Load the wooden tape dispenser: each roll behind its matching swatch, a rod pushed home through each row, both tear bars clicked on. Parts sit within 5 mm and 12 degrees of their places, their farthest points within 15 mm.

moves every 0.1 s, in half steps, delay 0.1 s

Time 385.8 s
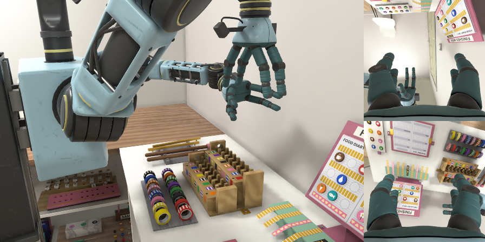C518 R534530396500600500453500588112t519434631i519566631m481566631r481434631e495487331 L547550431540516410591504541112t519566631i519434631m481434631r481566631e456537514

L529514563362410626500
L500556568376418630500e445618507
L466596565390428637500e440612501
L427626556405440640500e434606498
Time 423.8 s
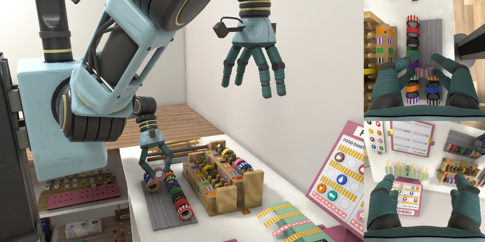C518 R534530396500600500453500588112t519434631i519566631m481566631r481434631e495487331 L479608457524586455404514475025t519521630i519481630m481473631r481527631e403582520

L595464603506496472500
L597472603508496473500
L595482603508496475500
L590490596508498477500
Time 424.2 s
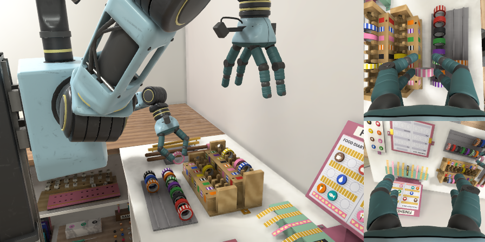C518 R534530396500600500453500588112t519434631i519566631m481566631r481434631e495487331 L494602473536583458407527474025t519521630i519481630m481473631r481527631e406578523

L573496579506498480500
L555498559505498484500
L533500537
hold
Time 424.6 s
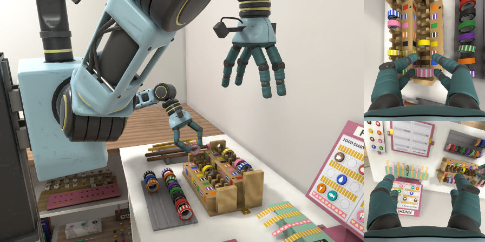C518 R534530396500600500453500588112t519434631i519566631m481566631r481434631e495487331 L507600486546580461411538474025t519521630i519481630m481473631r481527631e410577523

hold
hold
hold
L498516498
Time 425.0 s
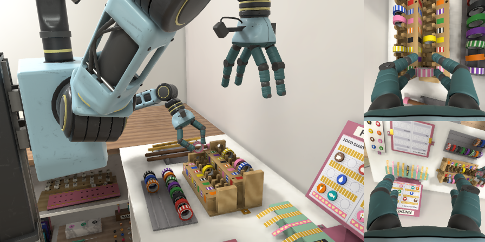C518 R534530396500600500453500588112t519434631i519566631m481566631r481434631e495487331 L509601489547579462412540474025t519521630i519481630m481473631r481527631e411577523

L498532498500500498500
L498548498
L498554500
L498550500
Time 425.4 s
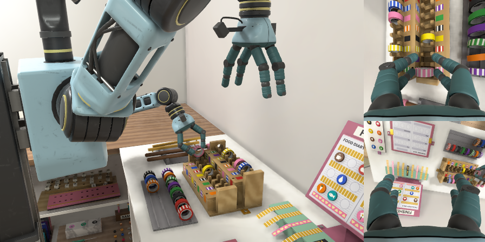C518 R534530396500600500453500588112t519434631i519566631m481566631r481434631e495487331 L509606488548579462412541474025t519521630i519481630m481473631r481527631e410578522

L498540500
L498526500t500502500i500497500m500504499r500496499
L498514500t500506501i500493501m500499500r500500499
Lt500508501i500490501m500497500r500503500
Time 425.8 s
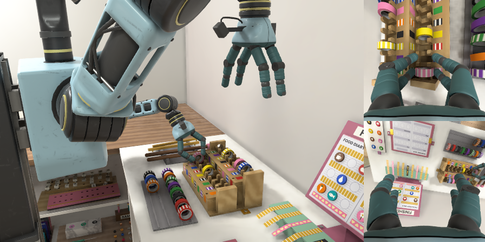C518 R534530396500600500453500588112t519434631i519566631m481566631r481434631e495487331 L509612489548579462412541474027t519522630i519480630m481473631r481527631e408580521

L498502498t500507501i500491501m500496500
Lr500503501
Lm500498500r500501500
Lm500499500
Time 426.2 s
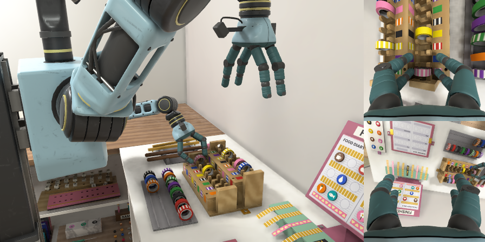C518 R534530396500600500453500588112t519434631i519566631m481566631r481434631e495487331 L509612488548579462412541474043t519530631i519471631m481470631r481530631e408580521

hold
L498496500m500499500
L496484500
L492466497
L481442490500500502500
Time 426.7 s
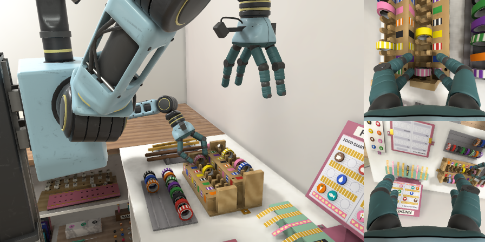C518 R534530396500600500453500588112t519434631i519566631m481566631r481434631e495487331 L509611488548579462412541474044t519530631i519470631m481470631r481530631e408580521

L466428479497500506500
L441440459497500512500
L417466439494502518500t500502500i500498500m500498500r500502500
L402494423492502523500
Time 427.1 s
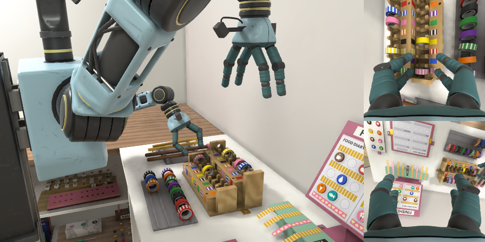C518 R534530396500600500453500588112t519434631i519566631m481566631r481434631e495487331 L504602485546580462411538474044t519530631i519470631m481470631r481530631e407578523

L395514418492504525500
L395530418492504527500
L395540418492504527500
L400544423492502527500
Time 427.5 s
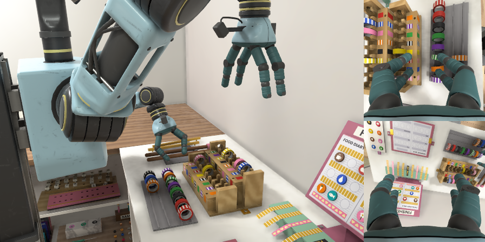C518 R534530396500600500453500588112t519434631i519566631m481566631r481434631e495487331 L488604472534584458407525474048t519532631i519468631m481468631r481531631e401577524

L408542430492502525500
L425536443494502520500
L446526457497502516500
L466516475
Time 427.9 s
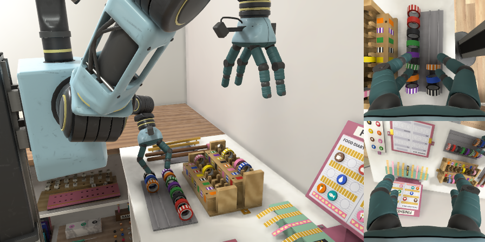C518 R534530396500600500453500588112t519434631i519566631m481566631r481434631e495487331 L474610462524586454404512474048t519532631i519468631m481468631r481532631e395578522

hold
L492502495
L496500498
hold
hold
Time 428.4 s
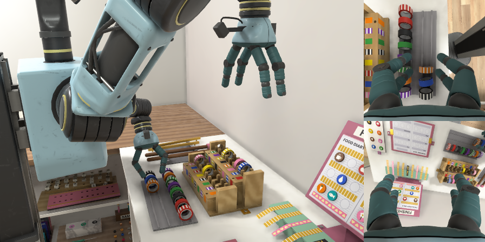C518 R534530396500600500453500588112t519434631i519566631m481566631r481434631e495487331 L471612459521586454404509474048t519532631i519468631m481468631r481532631e394579522

L498514500
L496528500
L496544500
L496550500498502500500
L496548500
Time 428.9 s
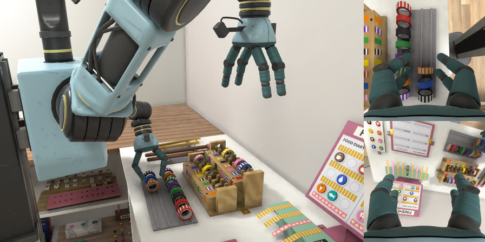C518 R534530396500600500453500588112t519434631i519566631m481566631r481434631e495487331 L471615459520586454404509474048t519532631i519468631m481468631r481532631e393579521

L496540500t500495500i500505500m500505500r500495500
L496528500500500500500
L498516500t500495500m500505500
Lt500495500i500505500m500505500r500495500
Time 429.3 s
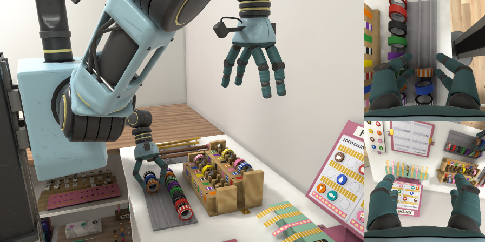C518 R534530396500600500453500588112t519434631i519566631m481566631r481434631e495487331 L471622459520586453404509475042t519529631i519471631m481471631r481529631e392580520

Lt500498500i500502500m500501500r500498500
Lt500497499i500505499m500506499r500495499
Li500503499
hold
Lm500505499
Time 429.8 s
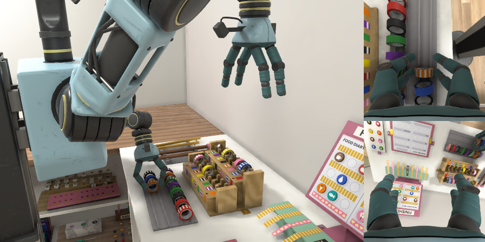C518 R534530396500600500453500588112t519434631i519566631m481566631r481434631e495487331 L471623459520586453404509475031t519523631i519476630m481472631r481527631e392580520

L498498500
L498482500
L500462500
L510430501
L526406502
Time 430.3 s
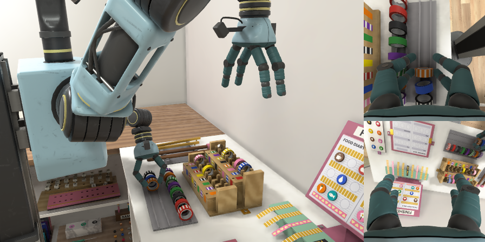C518 R534530396500600500453500588112t519434631i519566631m481566631r481434631e495487331 L471620459520586453404508475030t519523630i519477630m481472631r481527631e392580520

L556398505500498498500
L586404508
L608414509502498496500
L622422509
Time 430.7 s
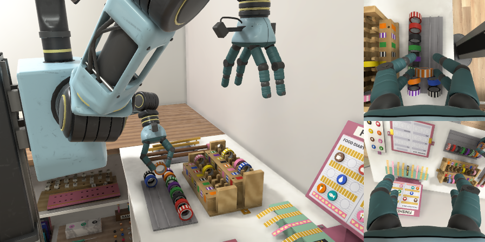C518 R534530396500600500453500588112t519434631i519566631m481566631r481434631e495487331 L480605460521586453404509474030t519523630i519477630m481472631r481527631e402580521

L628434509503498494500
L634446510
L637462512501498494500
L641476512
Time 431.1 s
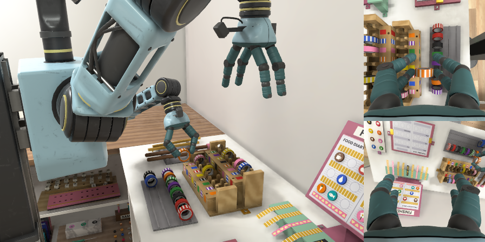C518 R534530396500600500453500588112t519434631i519566631m481566631r481434631e495487331 L500595462522586454404511473030t519523630i519477630m481472631r481527631e423580518

L645488515
L645496515500498496500
L639500514
L630500511503496494500
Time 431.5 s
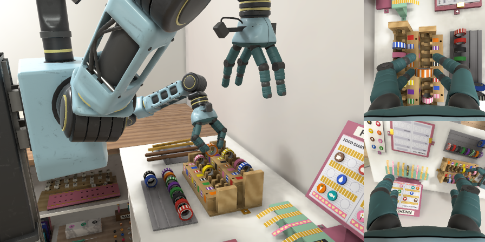C518 R534530396500600500453500588112t519434631i519566631m481566631r481434631e495487331 L523593464523586454404511473030t519523630i519477630m481472631r481527631e441575512

L605500511
L580500509
L547500508
hold
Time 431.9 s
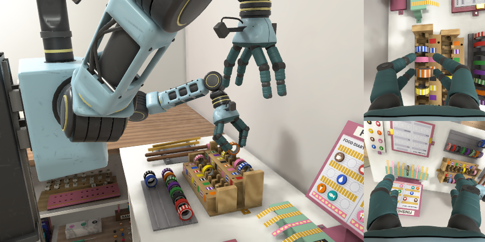C518 R534530396500600500453500588112t519434631i519566631m481566631r481434631e495487331 L540593466524586455405513472030t519523630i519477630m481472631r481527631e453568504

hold
hold
hold
hold
hold
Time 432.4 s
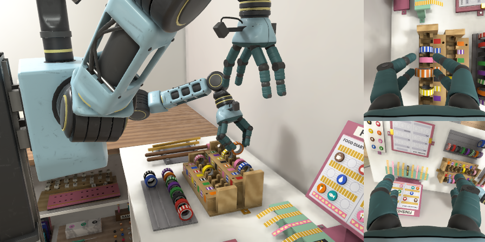C518 R534530396500600500453500588112t519434631i519566631m481566631r481434631e495487331 L542593466526586455405514472030t519523630i519477630m481472631r481527631e455566503

hold
hold
L496500502
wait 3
L498514502
L498532502
L498548504
L496554502
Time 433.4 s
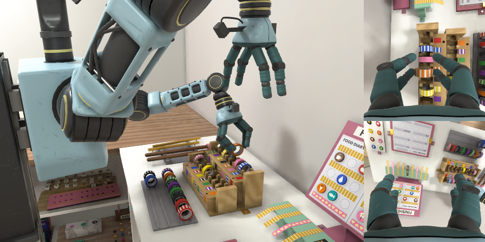C518 R534530396500600500453500588112t519434631i519566631m481566631r481434631e495487331 L542595466526586455405514472030t519523630i519477630m481472631r481527631e454567503

L496550502
L496540500
L498526500t500502500i500499500m500503499r500498499
L498514500t500505501i500495501m500500499r500501500
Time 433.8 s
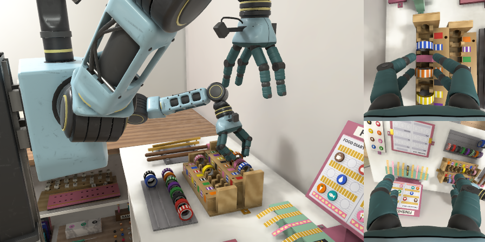C518 R534530396500600500453500588112t519434631i519566631m481566631r481434631e495487331 L542603467526586455405514472030t519523630i519477630m481472631r481527631e453570502

Lt500506501i500493501m500498500r500503501
Lt500505500m500497500r500503500
L496500502t500503500r500503500
Lr500501500
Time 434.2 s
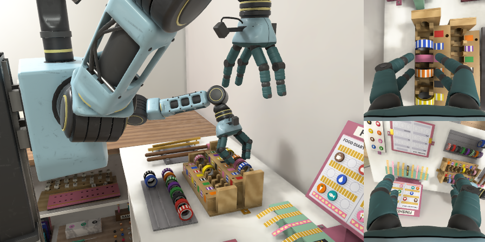C518 R534530396500600500453500588112t519434631i519566631m481566631r481434631e495487331 L542605467526586455405514472041t519529631i519472631m481471631r481529631e453571502

hold
hold
L496482500
L490462499
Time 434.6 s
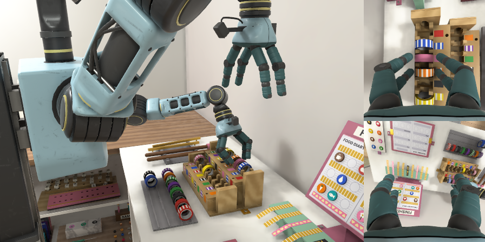C518 R534530396500600500453500588112t519434631i519566631m481566631r481434631e495487331 L542605467526586455405514472044t519530631i519470631m481470631r481530631e453571502

L472436500
L448426499
L413438502500498502500
L383462504498496504500
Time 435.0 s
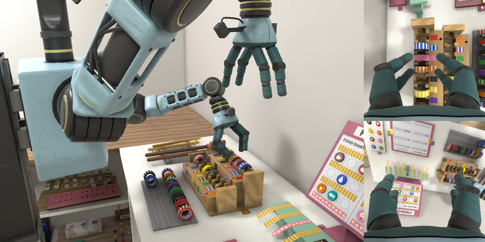C518 R534530396500600500453500588112t519434631i519566631m481566631r481434631e495487331 L538596466526586456405514472044t519530631i519470631m481470631r481530631e451570504

L363484506497496506500e407536556
L353496505497496506500e397534555
L349502505497496508500
L349510503497496508500t500502500i500498500m500499500r500502500
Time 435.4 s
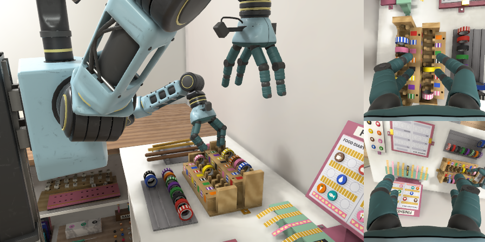C518 R534530396500600500453500588112t519434631i519566631m481566631r481434631e495487331 L518593467526586456406513469044t519530631i519470631m481470631r481530631e439575513

L353522505497496510500
L355538503495494510500
L361554504495492512500
L367566502495490512500
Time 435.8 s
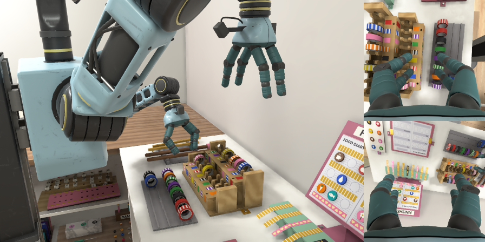C518 R534530396500600500453500588112t519434631i519566631m481566631r481434631e495487331 L495596468525586455407509465047t519532631i519469631m481469631r481532631e420579519

L375572503497490512500
L385572502497492512500
L407558502497494510500
L430544500497496508500
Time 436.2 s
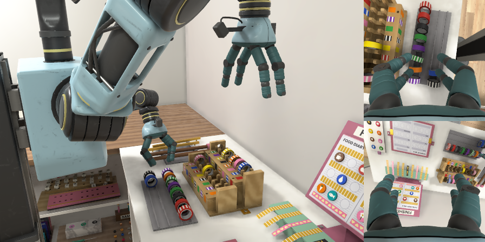C518 R534530396500600500453500588112t519434631i519566631m481566631r481434631e495487331 L476607469523586455408503460047t519532631i519469631m481469631r481532631e398578523

L458526500
hold
hold
L496500500
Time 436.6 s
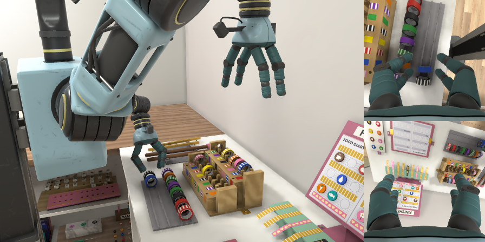C518 R534530396500600500453500588112t519434631i519566631m481566631r481434631e495487331 L470612469521586454409500459047t519532631i519469631m481469631r481532631e388574524

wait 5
L498500498
hold
hold
hold
L500514498
L500528498
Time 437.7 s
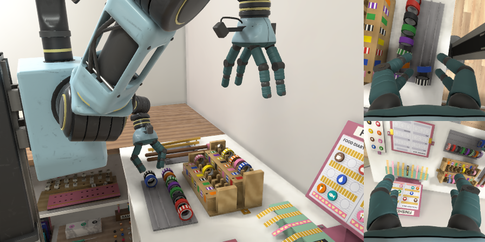C518 R534530396500600500453500588112t519434631i519566631m481566631r481434631e495487331 L469612469521586454409500459047t519532631i519469631m481469631r481532631e388574524

L500544498
L498550498
L498548498
L498540498t500495500i500505500m500505500r500495500
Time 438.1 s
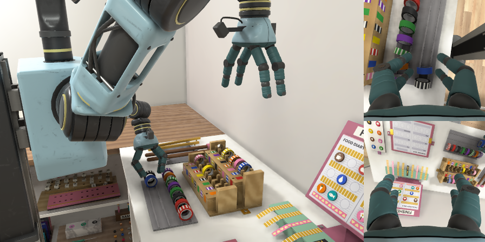C518 R534530396500600500453500588112t519434631i519566631m481566631r481434631e495487331 L470617468521586454409500459047t519532631i519469631m481469631r481532631e388575522

L498528498
L498516500t500495500i500505500r500495500
Lt500495500i500505500m500505500r500495500
Lt500499500i500502500m500502500r500497500
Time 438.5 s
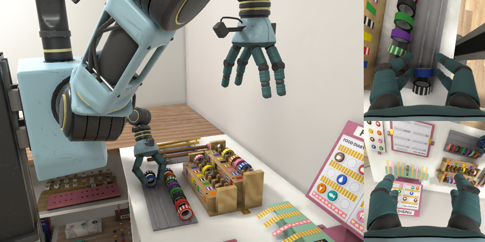C518 R534530396500600500453500588112t519434631i519566631m481566631r481434631e495487331 L470623468521586454409500459039t519527631i519472631m481472631r481528631e387577521

Lt500498499i500504499m500505499r500495499
hold
hold
hold
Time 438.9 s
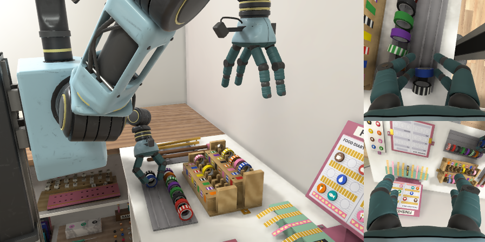C518 R534530396500600500453500588112t519434631i519566631m481566631r481434631e495487331 L470623468521587454409500459032t519524630i519476630m481473631r481527631e387576521

hold
L498486500
L500466500
L506438501
L516416503500500498500
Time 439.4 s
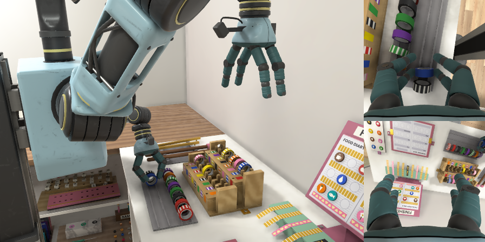C518 R534530396500600500453500588112t519434631i519566631m481566631r481434631e495487331 L470620469521587454409500459031t519524630i519477630m481473631r481527631e387576522

L543414512505504488500
L572422520508508477500
L598438529513510469500
L611450534513512465500
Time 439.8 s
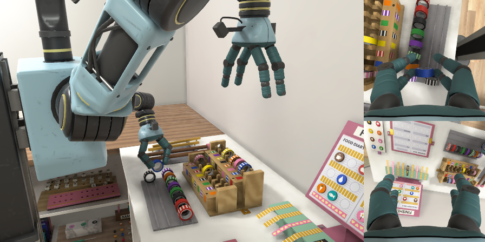C518 R534530396500600500453500588112t519434631i519566631m481566631r481434631e495487331 L477608471526586456408507461031t519524630i519477630m481473631r481527631e393576523

L617462536513512465500
L619470537513512465500
L617480536513510467500
L609488534511510469500
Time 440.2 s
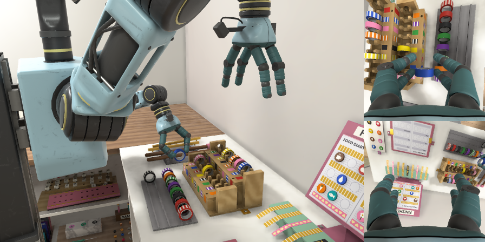C518 R534530396500600500453500588112t519434631i519566631m481566631r481434631e495487331 L496602476538583460409526468031t519524630i519477630m481473631r481527631e404578523

L588494528508506475500
L565498520506504482500
L537498513505502488500
hold
